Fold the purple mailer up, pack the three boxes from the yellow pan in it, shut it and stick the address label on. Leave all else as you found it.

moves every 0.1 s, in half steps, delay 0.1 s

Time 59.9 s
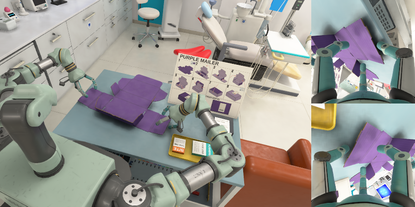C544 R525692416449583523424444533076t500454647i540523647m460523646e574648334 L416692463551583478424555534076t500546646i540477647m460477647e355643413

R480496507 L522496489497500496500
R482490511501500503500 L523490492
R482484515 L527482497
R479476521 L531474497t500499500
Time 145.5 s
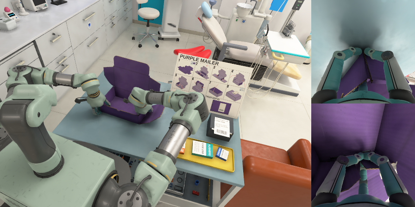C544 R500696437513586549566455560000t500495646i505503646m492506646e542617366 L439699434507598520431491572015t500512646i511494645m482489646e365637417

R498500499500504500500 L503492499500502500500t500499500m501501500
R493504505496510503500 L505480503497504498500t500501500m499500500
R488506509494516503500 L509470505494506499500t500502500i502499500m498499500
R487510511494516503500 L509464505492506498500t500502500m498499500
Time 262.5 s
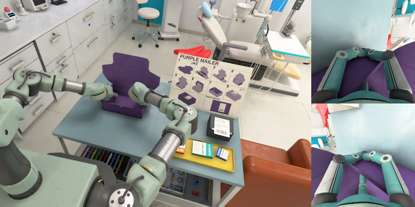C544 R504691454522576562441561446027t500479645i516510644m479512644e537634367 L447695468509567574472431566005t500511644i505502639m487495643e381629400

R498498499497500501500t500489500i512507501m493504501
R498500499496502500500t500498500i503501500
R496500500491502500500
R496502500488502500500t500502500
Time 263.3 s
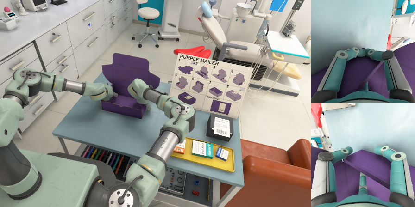C544 R503692454521582554440554441058t500463646i532520647m469518646e534633369 L447695468509567574472430566005t500511644i505502639m487495643e381629400

R495506502486502501500t500501500i499499500
R495506502486502501500
R496506500486502501500
R496506500486502501500i500499500
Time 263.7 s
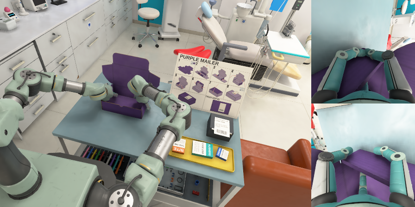C544 R502693454521586546439548438056t500464646i531519647m469518646e530632371 L447695468509567574472431566005t500511644i505502639m487495643e381629400

R495506502486502501500
R496504500487502502500
R496504500487500502500
R497504501490500501500
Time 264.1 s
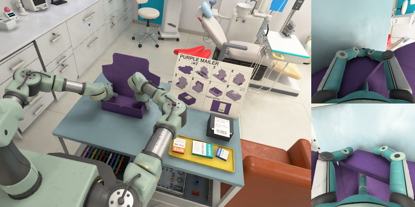C544 R501695454521590538437542435056t500464646i531518647m469518646e526632372 L447695468509567574472430566005t500511644i505502639m487495643e381629400

R497504501490500501500t500500501
R497504501490502501500
R497504501489502503500
hold
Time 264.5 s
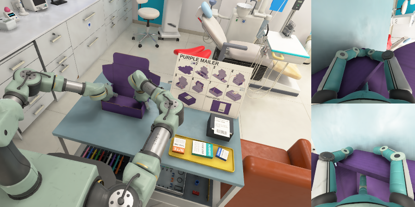C544 R501696454520592533437538433056t500464647i531518647m469518646e523632374 L447695468509567574472430566005t500511644i505502639m487495643e381629400

hold
hold
R498500499501498503500t500496499i503502500m496502500 L494512499505500498500t500481487i483506486m526513481
R499498497503496504500t500495499 L493504496506500497500t500493494i495499496m514506491
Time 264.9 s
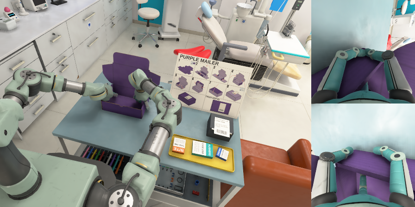C544 R501696454519593531436536432056t500464647i532518647m469518646e523632374 L447695468509567574472430566005t500511644i505502639m487495643e381629400

R500494496503496506500i503502500 L494494494507500495500t500514501i516488505m494494501
R502492492505498507500t500497500 L497486494508502493500t500522502i527481507m481487503
R500492491504498505500t500498500 L498482492507502492500t500527503i529479507m479485504
Rt500499500 L499484493504502493500t500522502i517487504
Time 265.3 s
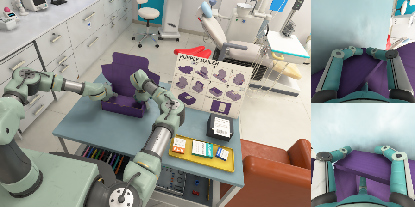C544 R501696453515593534436535432065t500459646i535520647m465520646e528632372 L446694468510566575470430565037t500527645i523489645m477487645e378628400

Rt500501500 L500488496497500496500t500508501i506495501m494496501
L501492498493500496500t500500501
L501492498490500497500t500496500
R499496497499500502500 L502492497490500497500
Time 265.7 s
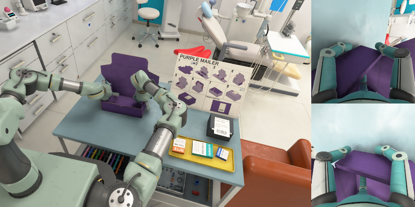C544 R501695453515593534436536432065t500459646i535520647m465520646e528632372 L446693467512567573468433567062t500540647i533481647m466480647e377627400

R499484493500500504500 L501484494488500498500
R498468487503500506500 L500474491483500497500
R498450483504500509500 L502462488478500499500
R496440479503500511500 L503456483475500500500
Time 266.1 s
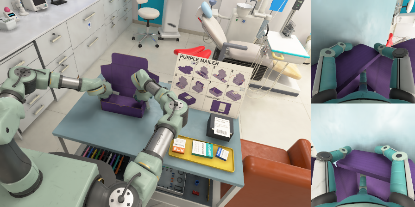C544 R501692452512593535435534432065t500459646i535520647m465520646e531630370 L447690466513573567467440573061t500538647i533481647m467481647e377624399

R496434479500500509500 L503444479473500503500
R493432480495500504500 L500434475472500505500
R490430481494500503500 L499426472469500506500
R488430480492500502500 L496426470468500508500
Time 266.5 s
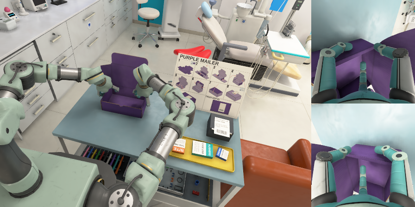C544 R500681449508594534434531432065t500459646i535520647m465520646e533623368 L447680462512584554468452582061t500538647i533481647m467481647e379616398

R489432478492500502500 L495428468464500507500
R492436477493500501500 L495434468464500507500
R494456483 L498454476474500506500
R496478491497500501500
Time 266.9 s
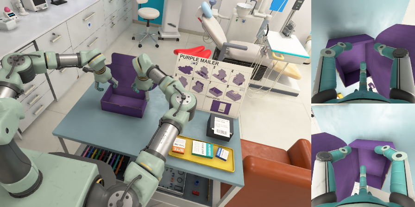C544 R498669445507595530433527430065t500459646i535520647m465520646e532616367 L446669456508594534470470590061t500538647i533481647m467481647e384608396

L498494495
hold
hold
hold
